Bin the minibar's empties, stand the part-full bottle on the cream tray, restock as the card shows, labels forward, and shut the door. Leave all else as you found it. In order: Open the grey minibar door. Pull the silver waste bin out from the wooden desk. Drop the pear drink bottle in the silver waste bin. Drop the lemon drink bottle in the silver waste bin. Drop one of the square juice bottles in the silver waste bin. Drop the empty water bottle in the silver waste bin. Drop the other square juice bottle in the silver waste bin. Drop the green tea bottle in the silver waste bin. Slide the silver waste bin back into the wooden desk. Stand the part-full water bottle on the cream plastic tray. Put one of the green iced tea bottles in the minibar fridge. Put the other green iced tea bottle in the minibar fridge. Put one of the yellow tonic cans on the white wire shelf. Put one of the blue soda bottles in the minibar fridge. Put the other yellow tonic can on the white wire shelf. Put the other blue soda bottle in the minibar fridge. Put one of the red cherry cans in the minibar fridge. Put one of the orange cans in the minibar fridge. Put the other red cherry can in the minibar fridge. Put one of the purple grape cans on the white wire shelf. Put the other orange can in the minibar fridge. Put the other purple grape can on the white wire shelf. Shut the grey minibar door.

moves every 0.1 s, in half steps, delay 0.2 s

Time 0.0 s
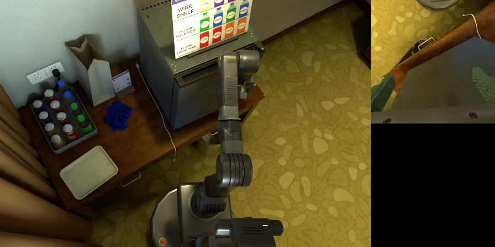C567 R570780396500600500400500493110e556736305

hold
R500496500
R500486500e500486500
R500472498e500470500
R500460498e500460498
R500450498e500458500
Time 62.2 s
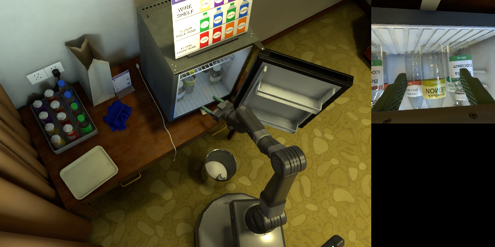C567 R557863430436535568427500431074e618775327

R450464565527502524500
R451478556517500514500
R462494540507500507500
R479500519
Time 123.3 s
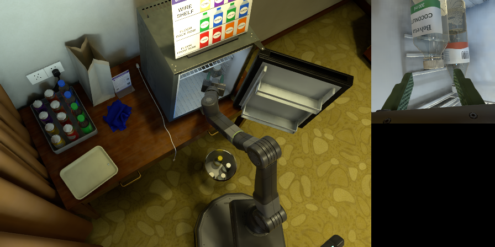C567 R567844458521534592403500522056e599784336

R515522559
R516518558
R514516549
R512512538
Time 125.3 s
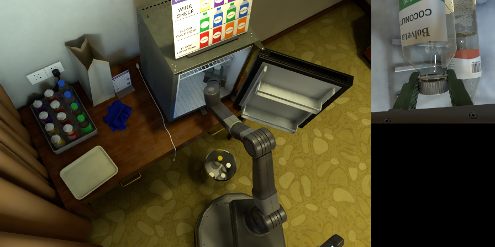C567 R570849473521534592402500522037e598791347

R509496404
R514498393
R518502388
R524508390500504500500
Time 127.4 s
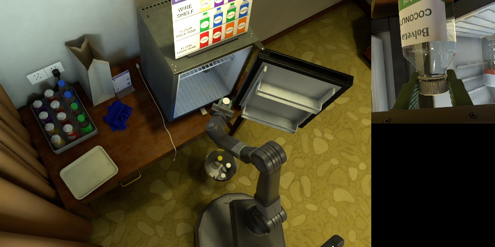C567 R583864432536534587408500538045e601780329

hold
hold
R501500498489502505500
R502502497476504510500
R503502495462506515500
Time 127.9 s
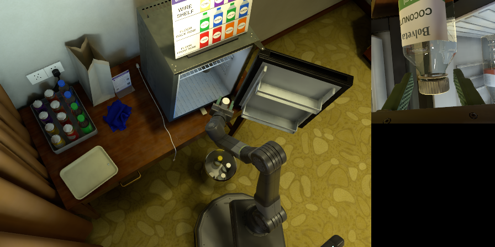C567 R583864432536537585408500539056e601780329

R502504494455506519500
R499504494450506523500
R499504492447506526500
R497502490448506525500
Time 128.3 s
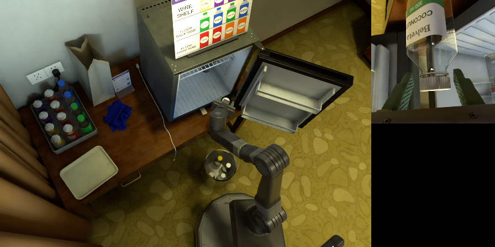C567 R584865431532567567410500543056e603778325

R495502489452506523500
R497502490463504518500
R499500492476502513500
R499500494488500506500
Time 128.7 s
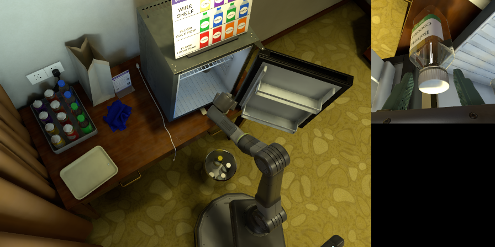C567 R583865430521589540411500546056e604779328

R501500496496500502500
hold
hold
R503498500500500500477
hold
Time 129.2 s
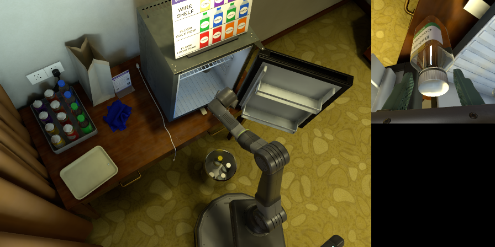C567 R582866429518592535411500546056e604779329

hold
hold
hold
hold
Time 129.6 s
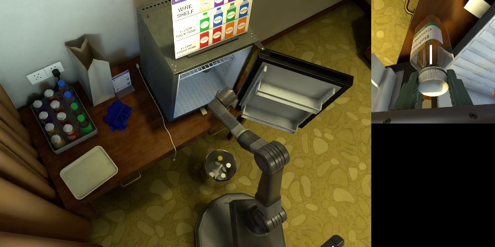C567 R583866429518592535411500546037e604779329

R501498498500500500495
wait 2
R502472497
R503448492502498501500
R509454470502486501500
R516476445500472500500
R525494412500454500500
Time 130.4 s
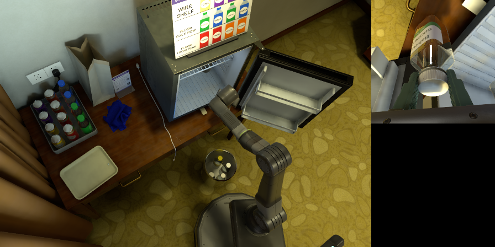C567 R583858427517592536409500542037e607776325

R532508388500440500500
R535522378500432500500
R533538384500428500500
R527568402500428500500
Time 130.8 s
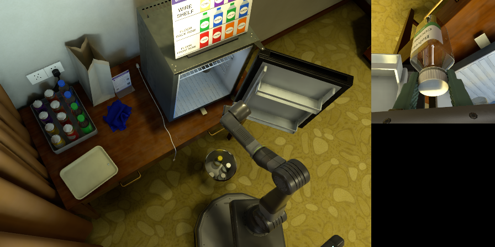C567 R589860405501592540400500502037e620769303

R520596423500430500500
R511618454498438499500
R506628477498446499500
R502630497500454500500
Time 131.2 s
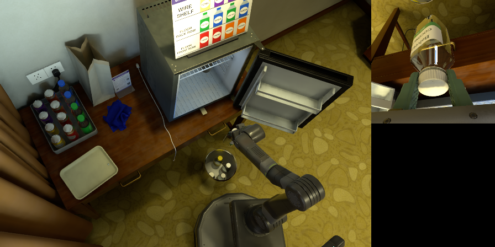C567 R593879388480591536412500453037e624768298

R499628504501458498500
R497624508500462497500
R498620510498464499500
R498620510500464500500
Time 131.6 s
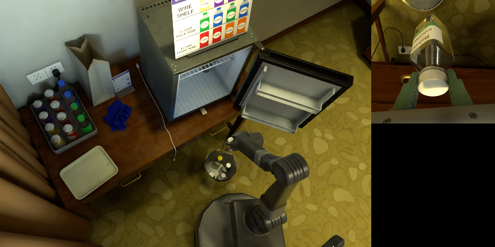C567 R593908388471592528431500427037e615774323

R499624509500464500500
R499628509500462500500
R498630510500462500500
R498630510500464500500
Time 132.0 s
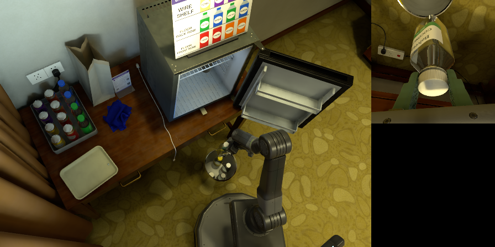C567 R593935391465592518453500412037e611791352

R500628507501468498500
R500622503503480500500
R500612500502492501500
R500586500
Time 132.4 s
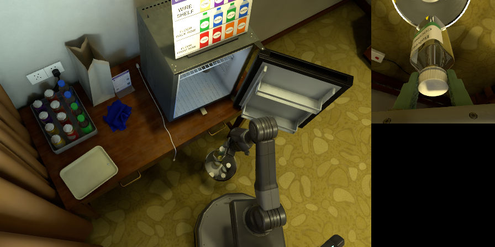C567 R592964393462592511473500404037e609816375

R500558500
R501528498
hold
hold
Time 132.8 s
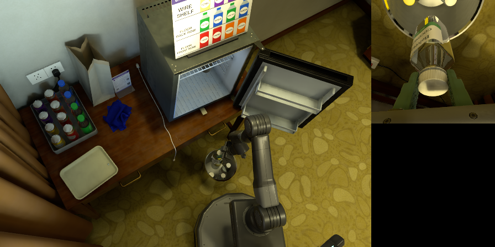C567 R592978393462592510474500403037e610829383

hold
R500498500
hold
R500512500
R497538500
R494568501500498500500
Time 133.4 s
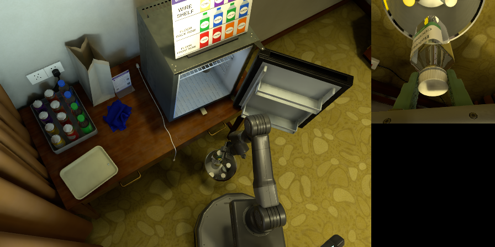C567 R592978393462592510474500403037e610830383

R493594503
R489610505
R489618505
R490616503
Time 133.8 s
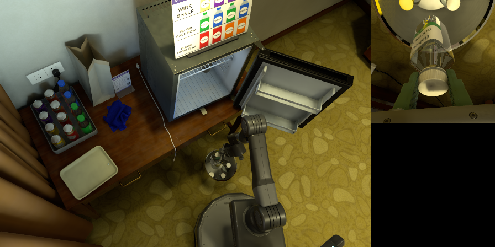C567 R591995394462592510475500403037e609850390

R495608504
R499602502
R500600500
R500598500
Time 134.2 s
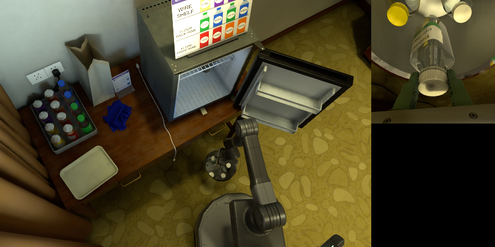C567 R589999395462592510475500403037e608874393

R500594500
R500582500
R501562498
R500542500
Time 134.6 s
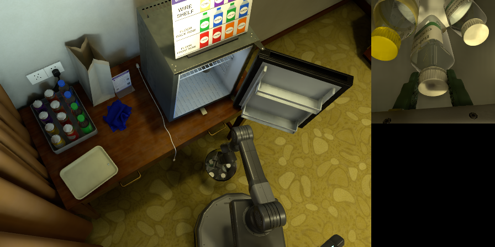C567 R589999394462592510475500403037e607895391

R500528500
R500516500
hold
R501500498
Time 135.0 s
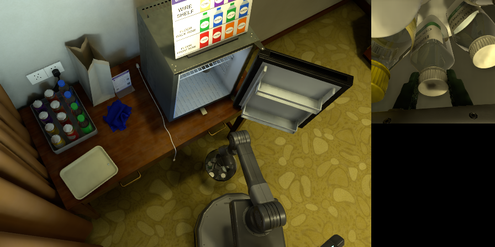C567 R589999394462592510475500403037e607902389

hold
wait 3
R499498502
hold
hold
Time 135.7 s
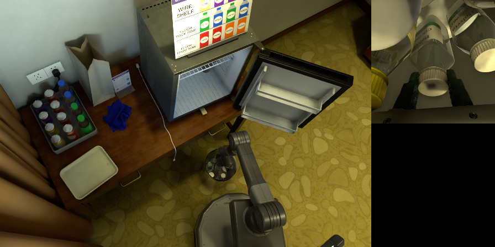C567 R589999394462592510475500403037e607902389

hold
R500498500500500500514
hold
hold
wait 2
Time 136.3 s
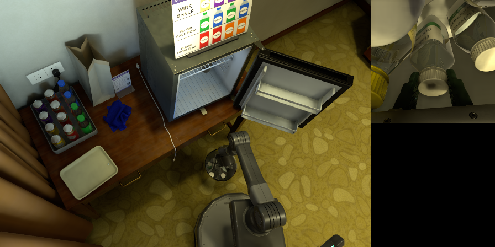C567 R589999395462592510475500403038e607902389

hold
hold
hold
hold
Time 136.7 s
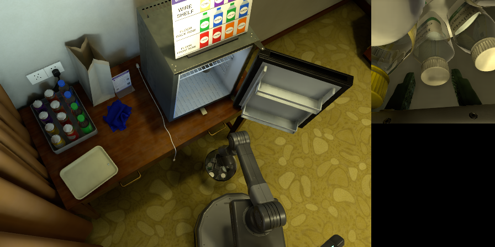C567 R589999395462592510475500403051e607902389

R507476497
R512450496
R510430497
R502418497
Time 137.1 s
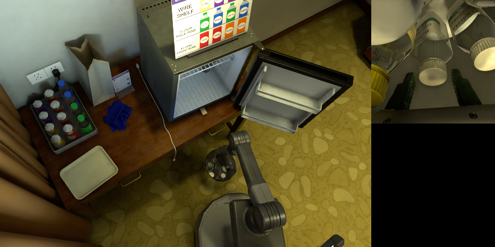C567 R590999394462592510475500403051e609897390

R497400500
R493386503
R492382501
R490380498500502503500
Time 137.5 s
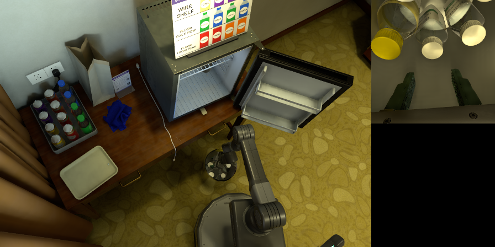C567 R590999394462592510475500403051e609876393

R489376492501506508500
R488374489502510514500
R488372489505512518500
R488370489506512519500
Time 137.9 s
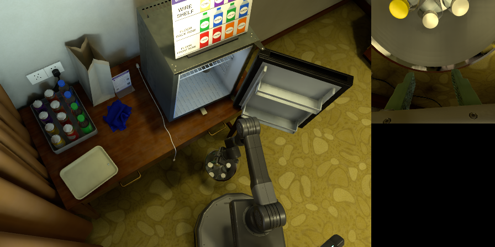C567 R588999394459590512472500404051e611851390

R488370486506512519500
R488370486506512519500
R486370488507512517500
R486370488507512517500
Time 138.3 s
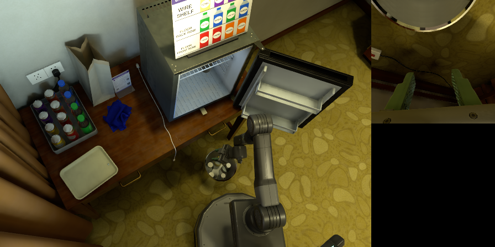C567 R585973391449584521463500407051e617827383

R486368488509512519500
R488368489509512519500
R488370489509512519500
R486370492509512519500
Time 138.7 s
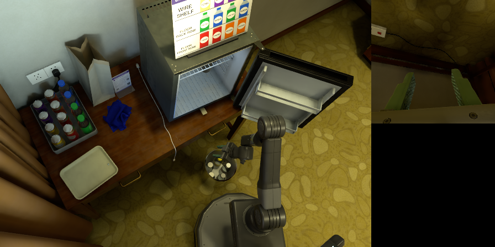C567 R583945388442575531454501411051e621803367

R480368501511510520500
R473368508512508521500
R467372519514508522500
R459376530516508523500
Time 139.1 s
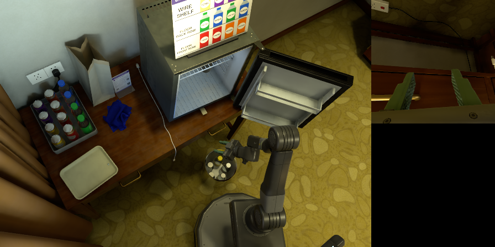C567 R579917388435564541447500415051e623784344

R452382544516506526500
R445388554518502527500
R441396564519500525500
R436404570520500527500
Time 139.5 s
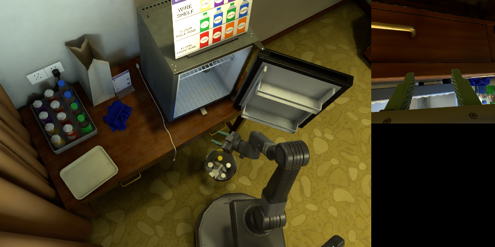C567 R569890395428547551442500418051e623776329

R434412576519500528500
R434416581518498527500
R434416581518496527500
R434416581519498528500
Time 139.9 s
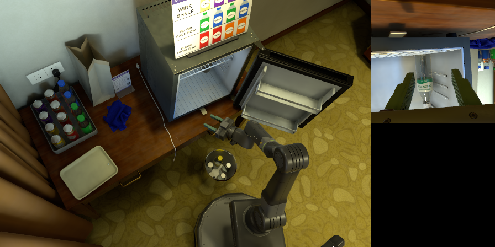C567 R555870411421525556443500418051e620777331

R434418581519498528500
R435418579519498525500
R433418578518498527500
R433420578518498527500
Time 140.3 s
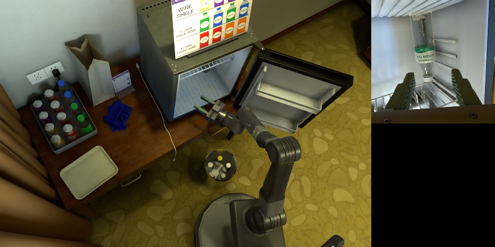C567 R541852429417501555445500417051e615782340

R432432572514498522500
R431446564510500514500
R442466547506502509500
R459482530
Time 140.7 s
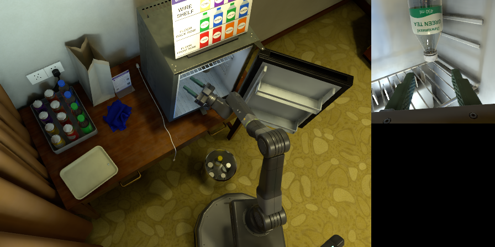C567 R526836445417480553446500416051e607790349

R481494513500500500500
hold
R503500500
hold
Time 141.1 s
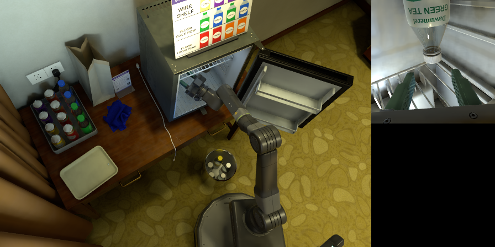C567 R518833451418478553446500416051e604793352

hold
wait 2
R504498498
hold
hold
